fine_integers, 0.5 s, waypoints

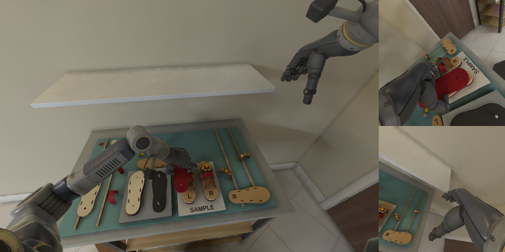R 483 -256 480, 0 0 -100, 100 0 0, 96, tips 15 -12 123, 21 106 124, 4 106 125, -13 107 122, -28 104 102. L 416 52 134, 1 -1 -100, -19 98 -1, 32, tips 16 -14 109, 17 -78 108, 6 -44 63, -10 -43 57, -22 -41 52. Base. Camera 117 4 669, 73 4 -68, 5 -100 0
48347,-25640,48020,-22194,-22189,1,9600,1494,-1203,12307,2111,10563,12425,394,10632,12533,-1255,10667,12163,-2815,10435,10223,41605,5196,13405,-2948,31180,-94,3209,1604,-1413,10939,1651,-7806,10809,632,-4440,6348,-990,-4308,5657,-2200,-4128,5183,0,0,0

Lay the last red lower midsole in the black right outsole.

48339,-25618,48048,-22204,-22200,9,9600,1492,-1200,12307,2113,10562,12425,393,10631,12533,-1256,10666,12164,-2816,10434,10224,38299,13702,8086,-2820,31285,52,1747,1655,-2518,10699,1779,-6771,10515,630,-4442,6340,-998,-4324,5627,-2169,-4129,5187,-1,0,1
